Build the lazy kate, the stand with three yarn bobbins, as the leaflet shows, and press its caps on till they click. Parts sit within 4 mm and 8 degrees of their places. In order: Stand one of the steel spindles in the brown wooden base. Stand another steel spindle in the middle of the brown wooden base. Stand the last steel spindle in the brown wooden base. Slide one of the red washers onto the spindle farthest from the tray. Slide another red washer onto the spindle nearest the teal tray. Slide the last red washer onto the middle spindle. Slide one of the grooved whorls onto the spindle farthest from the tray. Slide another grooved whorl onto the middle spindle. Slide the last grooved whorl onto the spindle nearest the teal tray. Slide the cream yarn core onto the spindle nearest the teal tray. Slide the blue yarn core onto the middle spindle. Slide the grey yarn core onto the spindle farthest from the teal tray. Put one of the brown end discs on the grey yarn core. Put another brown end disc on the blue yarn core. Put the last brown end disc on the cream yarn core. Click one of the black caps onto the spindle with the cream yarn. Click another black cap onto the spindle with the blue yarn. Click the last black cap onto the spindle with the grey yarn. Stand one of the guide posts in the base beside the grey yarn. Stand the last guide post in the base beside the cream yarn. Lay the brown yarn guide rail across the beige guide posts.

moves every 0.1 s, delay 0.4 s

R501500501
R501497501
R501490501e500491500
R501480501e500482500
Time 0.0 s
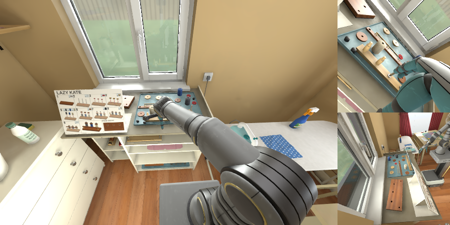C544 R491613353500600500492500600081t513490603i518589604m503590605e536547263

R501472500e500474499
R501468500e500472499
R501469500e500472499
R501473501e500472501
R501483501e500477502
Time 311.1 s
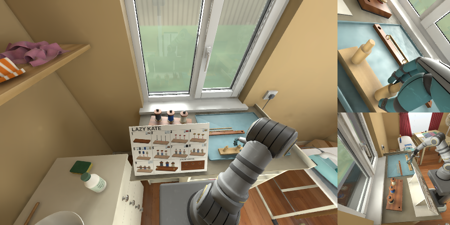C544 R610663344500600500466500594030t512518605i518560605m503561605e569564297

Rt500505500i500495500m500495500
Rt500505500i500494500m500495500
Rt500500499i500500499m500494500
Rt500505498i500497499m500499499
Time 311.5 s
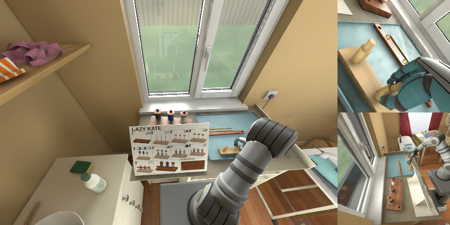C544 R610663344500600500466500594019t513524605i518556605m503556605e569564298

Rt501511497i499494498m500499499
Rt501515496i499492498m500499498
Rt501511497i499493498
Rm500497499
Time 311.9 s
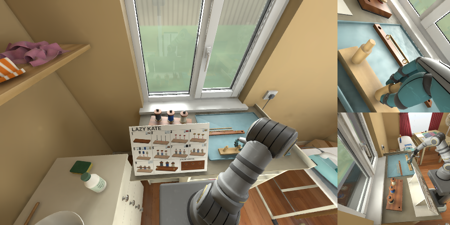C544 R610663344500600500466500594015t513525605i518553606m503552606e569564298

Ri500492498
hold
hold
Rt501510497
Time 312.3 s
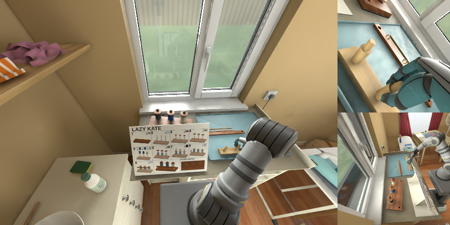C544 R610663344500600500466500594013t513527605i518554606m503552605e569564298

Ri499491497m501497498
R499500501t501511497
hold
hold
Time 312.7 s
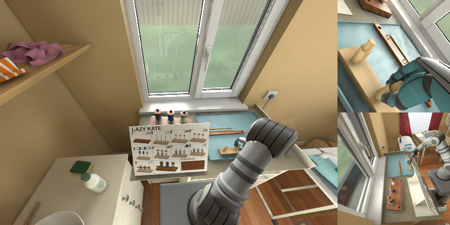C544 R610663344500600500466500594013t513527605i518553606m503552605e569564298

R499490500t502512496
R500480500m500497499
R500469500t502513496
R500461500i499491497
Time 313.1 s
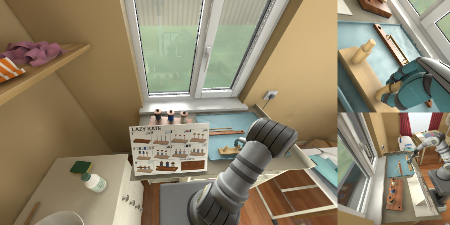C544 R610663344500600500466500594013t512527605i518553606m504552605e569564298

R500450501m500496499
R499441501i499490497
R496434503
R490434506
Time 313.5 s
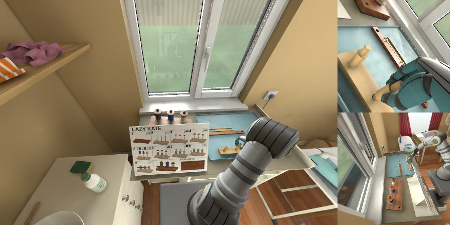C544 R610658344500600500467500594013t513527604i518553606m504552605e567562296

R479441514500497500500
R466453522500495500500
R454471530500492500500
R446487535500491500500
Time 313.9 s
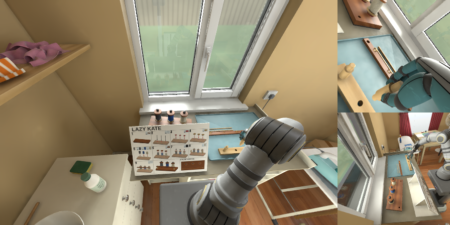C544 R610640345500600500467500594013t513527604i518553606m503552605e561556290

R443499537499490500500
R442505538500490500500
R441507538500490501500
R441507538500491501500
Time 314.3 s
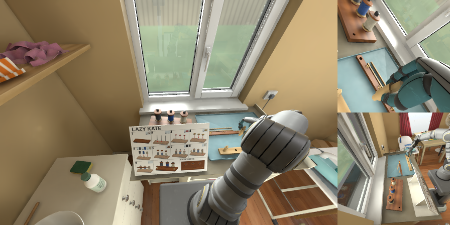C544 R601623351500600500462500593013t513527604i518553606m503552605e553551284

R440507537500491500500
R440507535500491500500
R438507532501491500500
R438507530501491500500
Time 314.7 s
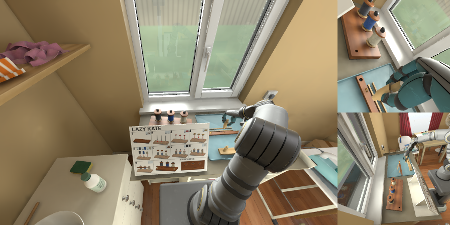C544 R581624363500600500452501588013t513527604i518553606m503552605e549551285

R436507528501491500500
R435507525500490500500
R434507522500490501500
R434507519500490501500
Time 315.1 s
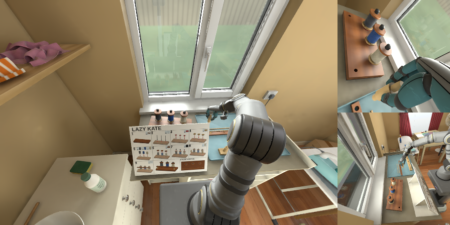C544 R561626374500600499443501582013t513527604i518553606m503552605e546552289

R433507516501491501500
R432507513501491500500
R432507510501490500500e480508514
R431507507500490500500
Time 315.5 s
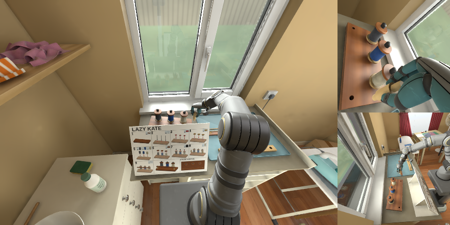C544 R540628383501600499434501575013t513527604i518553606m503552605e542553294

R431507505500490500500
R431507504500491500500
R431507503500491501500
R431507503500491501500
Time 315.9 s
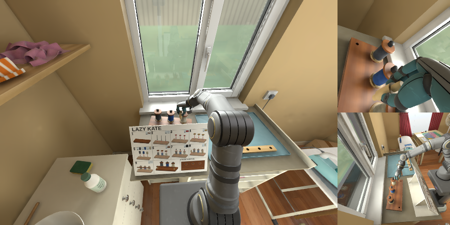C544 R517631387500600500426501568013t513527604i518553606m503552605e537556299

R433510502501489501500
R435516502501488500500
R445528502
R457540502
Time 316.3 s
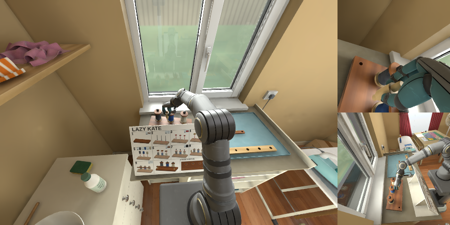C544 R494633388501600499419501559013t513527604i518553606m503552605e530560303

R474543501
R487539500500500501500
R496526500
hold
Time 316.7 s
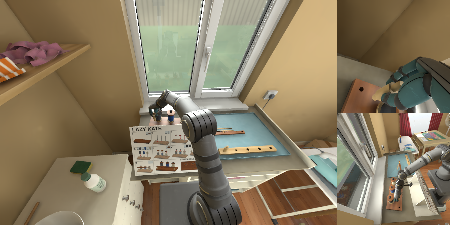C544 R472639389501600500413501549013t513527604i518553606m503552605e522567310

hold
hold
hold
hold
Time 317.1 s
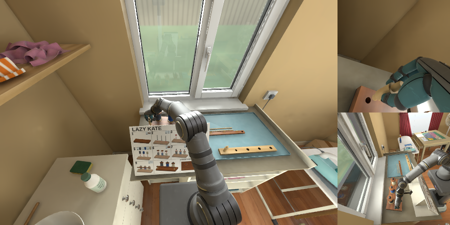C544 R465652389501600500412501548013t513527604i518553606m503552605e519573314

hold
R502499500
hold
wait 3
R501501500500500501500
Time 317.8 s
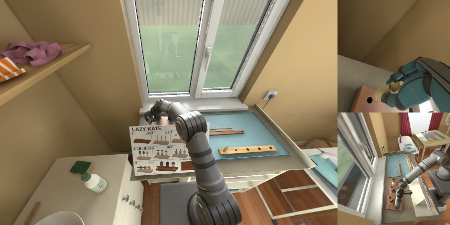C544 R465653389500600500412500548013t513527604i518553606m503552605e519573314

R502504500
R502506501500500502500
R502507501
R502506500499500502500
R502506500499500502500
R502507500499500502500
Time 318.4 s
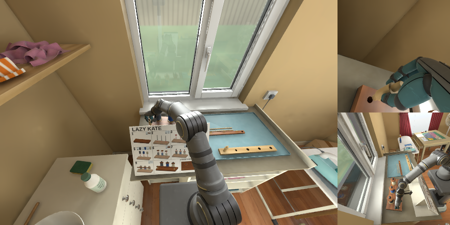C544 R465653389500600500412500548013t513527604i518553606m503552605e520574315

R501507500
R501507500
R501507500
R501507500
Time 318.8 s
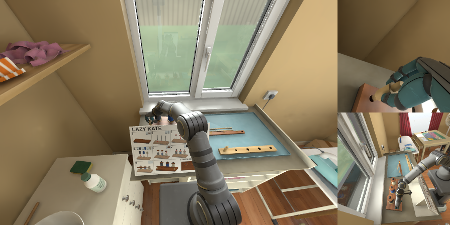C544 R466656389498600499412499548013t513527604i518553606m503552605e521575316

R501507500
R501507500
R501507500
R501507500
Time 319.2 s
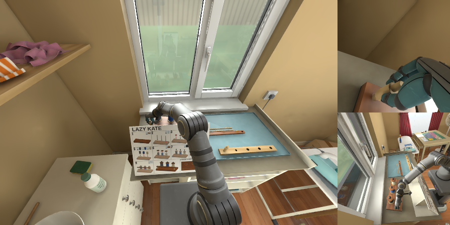C544 R466658389497600499412498548013t513527604i518553606m503552605e521576317

R501507500
R501506500t503513496i499489496
hold
hold
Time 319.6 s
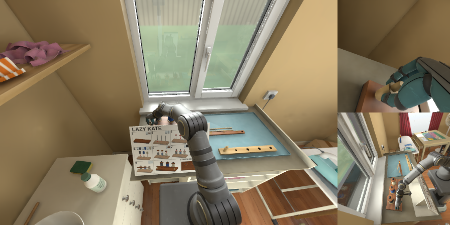C544 R466661389497600498412498548013t513527604i518553606m503552605e521577318

R501499500
hold
hold
R500500500
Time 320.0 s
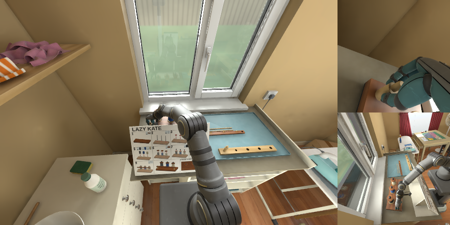C544 R466663389497600499412498548013t513527605i518553605m503551605e521578319

hold
hold
Rt501510497i499492497m500498499
Rt500503499i500497499m500499499
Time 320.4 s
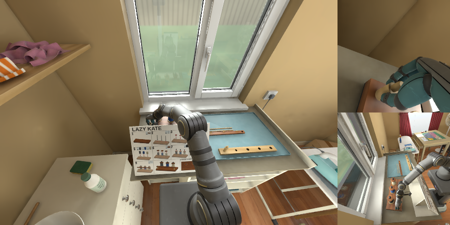C544 R466662389497600499412498548013t513527605i518553605m503551605e521578318

Rt500499500i500501500m500501500
Rt500499500i500501500m500502500
Rt500498500i500502500m500502500
Rt500498500i500502500m500503500
Rt500494500i500506500m500506500
hold
